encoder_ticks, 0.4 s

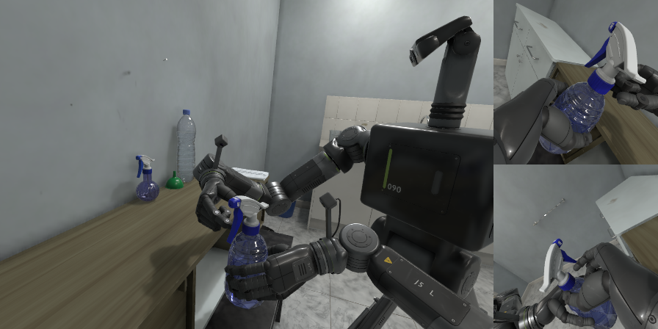R joints 44 24 -15 86 97 -75 26, 515 -77 166, -43 86 -28, 89 45 0, 26, tips 15 18 124, 16 75 126, 6 44 68, -10 42 60, -22 40 55. L joints 52 24 -73 115 -10 -65 143, 506 -65 78, 44 -81 -38, -88 -48 0, 66, tips 17 -7 124, 20 -87 125, 4 -90 125, -13 -93 122, -28 -90 109. Torso joints 260. Camera 711 301 385, -46 -86 -24, -89 45 7
2553,2316,1877,3032,3154,1190,2348,26,15,18,124,16,75,126,6,44,68,-10,42,60,-22,40,55,2637,2325,1214,3358,1935,1305,3676,66,17,-7,124,20,-87,125,4,-90,125,-13,-93,122,-28,-90,109,260

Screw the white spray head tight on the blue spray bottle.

2581,2326,1887,2990,3176,1159,2330,25,15,19,124,15,75,126,6,44,73,-10,40,65,-21,40,57,2638,2325,1214,3359,1936,1303,3675,51,19,-51,114,20,-62,122,4,-75,123,-12,-88,122,-27,-89,109,260
